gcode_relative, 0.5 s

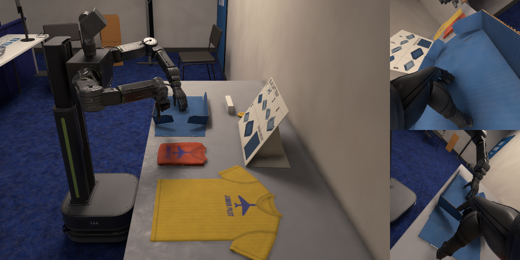R 422 -244 111, 0 0 -100, 9 100 0, 61, tips 12 -11 103, 13 88 104, 5 37 63, -8 34 56, -18 33 50. L 495 66 13, 2 -2 -100, -40 91 -3, 81, tips 13 8 103, 18 -90 104, 3 -90 105, -10 -90 103, -24 -88 86. Base. Camera 560 -1746 808, 2 89 -46, 100 -2 1

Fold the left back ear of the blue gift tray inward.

T1 G91 G1 X18.5 Y36.7 Z-3.5 A0.1 B0.0 C-0.5 S60.8
T2 G91 G1 X9.0 Y5.7 Z44.4 A1.3 B1.1 C3.5 S80.6
T2 M100 (thumb) -2.6 2.2 0.0
T2 M100 (middle) 1.2 -0.2 -0.4
